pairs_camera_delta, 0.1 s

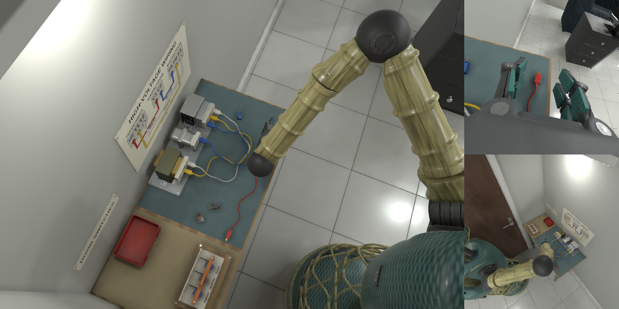R 167 -90 1297, 35 -50 79, 90 41 -14, 60. Camera 1229, 3 -37 -93

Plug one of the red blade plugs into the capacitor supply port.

position x=+1 y=-1 z=+4 rotation rx=+0.3 ry=+0.2 rz=+0.2
